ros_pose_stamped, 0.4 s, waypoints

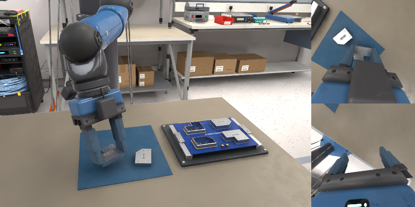R 521 67 1083, 5 4 -100, 99 -14 5, 94. L 519 374 892, 16 29 -94, 87 -49 0, 50. Base. Camera 874 575 1203, -86 -25 -44, -29 96 3
right_pose: {position: {x: 0.5215, y: 0.0675, z: 1.0830}, orientation: {x: 0.753, y: 0.657, z: 0.033, w: 0.002}}
right_gripper: {position: 0.0940}
left_pose: {position: {x: 0.5193, y: 0.3742, z: 0.8918}, orientation: {x: -0.851, y: -0.497, z: -0.145, w: 0.085}}
left_gripper: {position: 0.0497}
base: {forward: 0.0000, left: 0.0000, turn_left: 0.000}

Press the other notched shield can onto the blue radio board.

right_pose: {position: {x: 0.5210, y: 0.0674, z: 1.0833}, orientation: {x: 0.753, y: 0.657, z: 0.033, w: 0.002}}
left_pose: {position: {x: 0.4672, y: 0.4223, z: 0.9283}, orientation: {x: -0.883, y: -0.437, z: -0.151, w: 0.073}}
left_gripper: {position: 0.0367}
base: {forward: 0.0000, left: 0.0001, turn_left: 0.000}
